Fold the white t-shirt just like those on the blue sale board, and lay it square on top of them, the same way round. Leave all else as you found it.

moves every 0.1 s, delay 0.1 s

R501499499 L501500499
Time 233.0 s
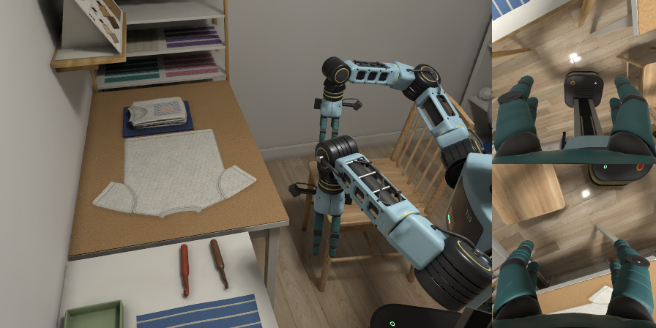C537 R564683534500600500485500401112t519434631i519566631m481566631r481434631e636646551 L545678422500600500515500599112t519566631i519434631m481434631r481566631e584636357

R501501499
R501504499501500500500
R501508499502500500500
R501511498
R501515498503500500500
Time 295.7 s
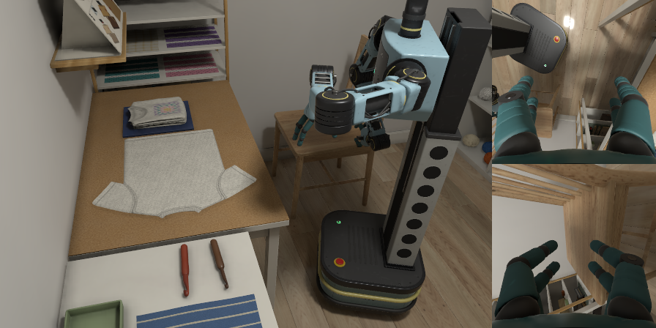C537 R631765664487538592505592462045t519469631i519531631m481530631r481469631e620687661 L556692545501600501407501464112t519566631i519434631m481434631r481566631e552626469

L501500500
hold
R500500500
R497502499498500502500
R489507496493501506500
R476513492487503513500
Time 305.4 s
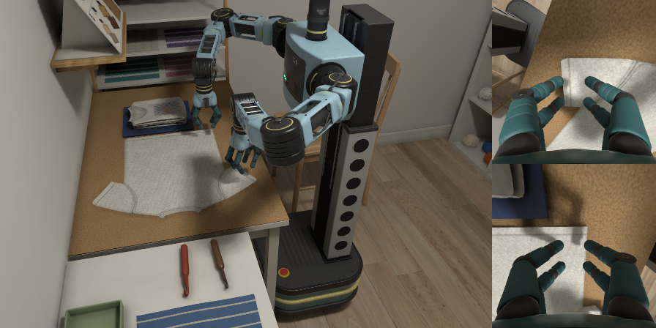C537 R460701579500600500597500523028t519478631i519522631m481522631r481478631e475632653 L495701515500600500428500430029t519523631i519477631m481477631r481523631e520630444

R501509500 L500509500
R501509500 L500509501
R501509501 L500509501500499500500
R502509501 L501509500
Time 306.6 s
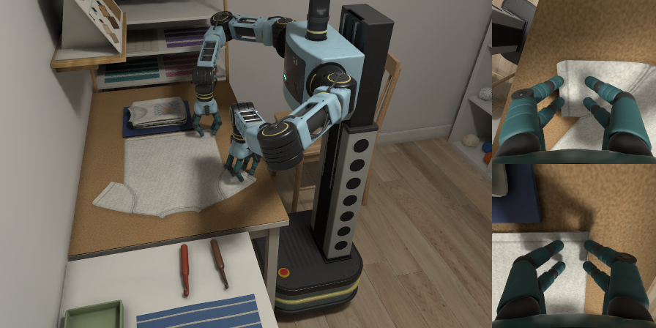C537 R460709579500600500597500523028t519478631i519522631m481522631r481478631e475635652 L495709515500600500429500430029t519523631i519477631m481477631r481523631e519634445

hold
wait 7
R501500500 L501501500
R501501500
R501502500 L501502500
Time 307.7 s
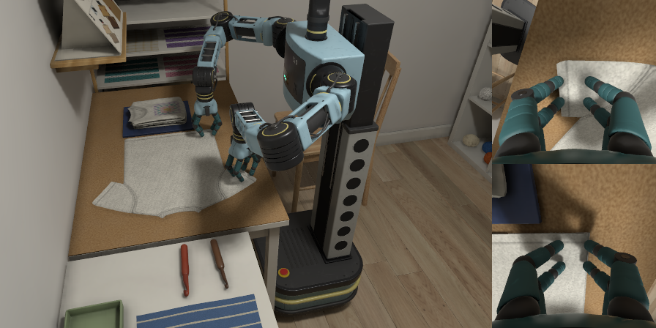C537 R460709580500600500597500523028t519478631i519522631m481522631r481478631e475635652 L495709515500600500429500430029t519523631i519477631m481477631r481523631e519634445

R501503500 L501503501
R501503500 L501503501
R501503500 L501503500
R501503500 L501503500
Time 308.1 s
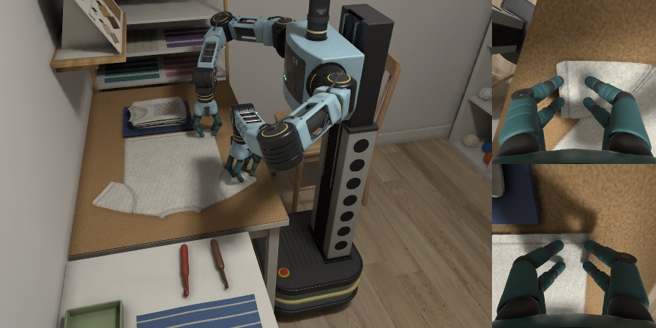C537 R460710580500600500597500523028t519478631i519522631m481522631r481478631e475636652 L495710515500600500429500430029t519523631i519477631m481477631r481523631e518634445

R501503500 L501503500
L501503500
R501502500
L501502500
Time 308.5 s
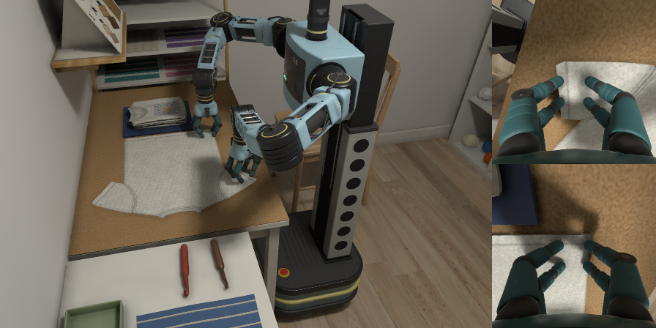C537 R460711580500600500597500523028t519478631i519522631m481522631r481479631e475636652 L495711515500600501429500430029t519523631i519478631m481478631r481523631e518635445

Rr500499500 Li500499500m500499500
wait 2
Rr500499501
Li500498500
hold
Rt500500501 Lm500498500
Rr500498501 Lt500501501i500498501r500501500
hold
Rt500502500i500498500m500498500r500502500 L501502500t500499500i500501500m500501500r500498499
Rt500507498i500491498m500491498r500509498 Lt500493498i500510498m500511498r500488497
Rt500511496i500484495m500484495r500516495 Lt500488496i500518494m500519494r500481494
Lt500487495i500519493m500519493r500481493
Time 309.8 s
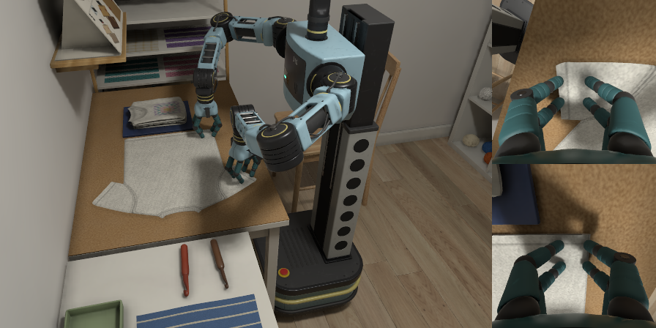C537 R460711580499600500597501523024t519479631i519520631m481520631r481480631e475636652 L495711515500600500429500430027t519522631i519478631m481479631r481520630e518635445

Rt500508498i500489496m500489496r500512496 Lt500489496i500516494m500515494r500485494
Rt500504500i500496499m500496499r500505499 Lt500495500i500506499m500505499r500494499
R501500500t500500501i500501501m500500501r500501500 L501501500t500500502i500499502m500501501r500498501
R501501500t500499501i500503502m500502502r500499501 Lt500501502i500497503m500499502r500501502
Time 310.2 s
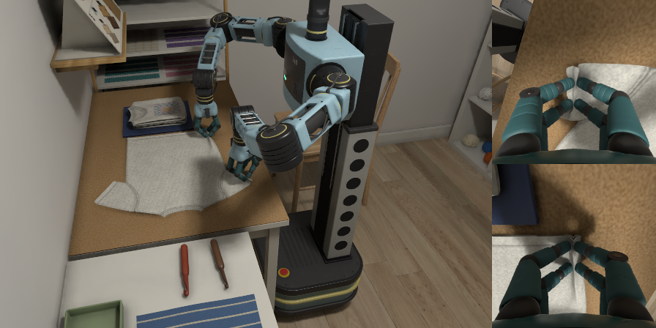C537 R460711579500600500597500523002t519489628i519507627m481508627r481491628e475636652 L495711515500600500429500430001t519511628i519493626m481491627r481508627e518635445

Rt500498501i500504502r500498501 L501502500i500496502
R501502500i500504502m500503501 Li500496502m500498502r500502502
Rt500498502r500497502 Lt500502501r500503501
Rt500497502i500503502m500503502r500497502 Li500497502m500497502r500503502
Rm500503501 Li500497501m500498501
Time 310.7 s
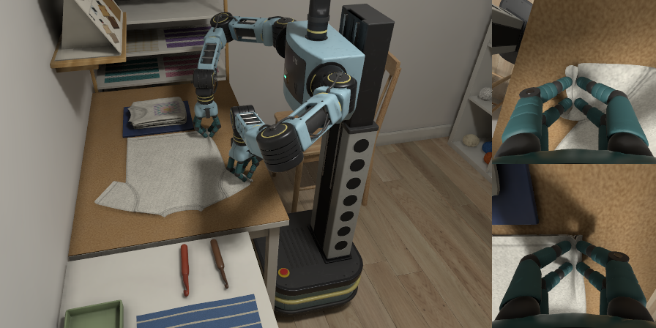C537 R460711580500600500597500523006t519489629i519511629m481511629r481490629e475636652 L495711515500600500429500430006t519511629i519490629m481490629r481508629e518635445

Ri500503501m500503501r500496501 Lt500503502i500496501m500497501r500505502
Rt500496501i500504501m500504501r500495502 Lt500505502i500495502m500495501r500507502
R500502500r500494502 Li500494502m500494502r500508502
Rt500495501i500504501m500504501 L500502499t500506502m500494502r500508502
Rt500495502i500504502r500493502 L500502499t500506502i500494501m500495501r500508502
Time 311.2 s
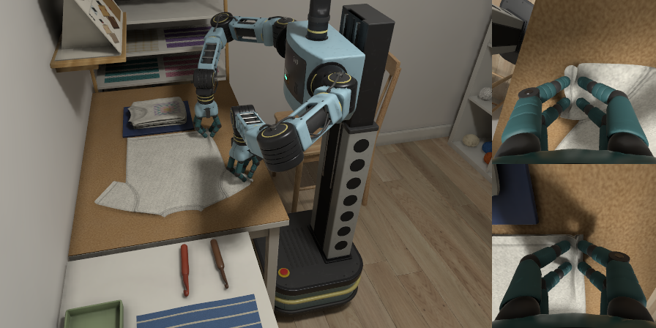C537 R460711580500600500597500523010t519487630i519513630m481513630r481489629e475636652 L495711515500600500429500430010t518513630i519487630m481486630r481512630e518635445

Rt500498501i500501500m500501500r500498501 Lt500504502i500496502m500497501r500506502
Rt500503499i500493498m500493498r500506498 Lt500504502
R500502500t500508497i500486494m500485494r500513495 L500502499t500502501i500501500m500501500r500501500
Rt500510496i500483493m500483493r500516493 Lt500497499i500507498m500508498r500494498
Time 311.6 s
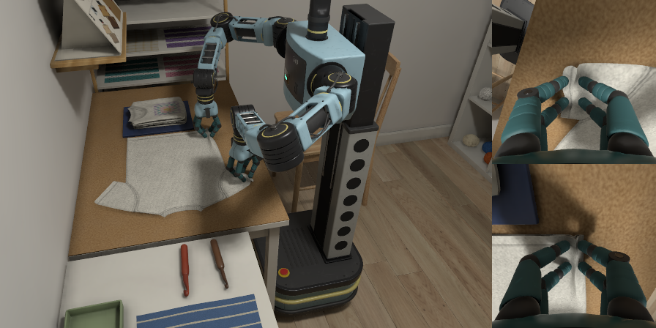C537 R460711579500600500597500523007t519488629i519511629m481512629r481490629e475636652 L495711515500600500429500430013t518514631i519485631m481484631r481515631e518635445

Rt500512495i500482491m500482491r500518491 L500502499t500493497i500512495m500513495r500488495
Rt500513494i500482490m500480489r500520489 L501501500t500489496i500518492m500519492r500482493
Rt500517491i500476485m500474484r500526484 Lt500485493i500522488m500522488r500478488
Rt500519489i500472481m500471480r500530480 L502501501t500485493i500523487m500524486r500477487
